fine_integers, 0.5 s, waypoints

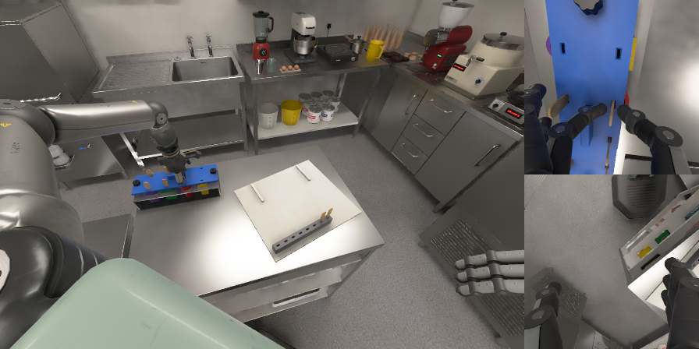R 377 -304 367, 0 0 -100, 0 100 0, 126, tips 0 -75 145, 23 74 147, 0 74 147, -23 74 147. L 496 565 116, 6 6 -100, -78 -62 -9, 12, tips 0 16 144, 23 -85 141, 0 -14 147, -23 -85 141. Base. Head 25 47. Camera 126 35 749, 61 29 -74, 43 -90 0
37749,-30357,36706,-10,-31406,2,12610,0,-7530,14509,2303,7364,14674,0,7364,14674,-2303,7364,14674,49602,56474,11603,-27569,13315,-499,1200,0,1610,14448,2303,-8516,14108,0,-1360,14662,-2303,-8508,14147,0,0,0,4430,8240

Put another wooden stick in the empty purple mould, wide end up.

37742,-30358,36710,-8,-31409,-20,12610,0,-7528,14510,2303,7361,14675,0,7360,14675,-2303,7360,14675,49582,56390,12673,-27570,13313,-495,1535,0,1731,14449,2303,-10188,12923,0,-1613,14668,-2303,-10185,12959,-37,27,2,4411,8240
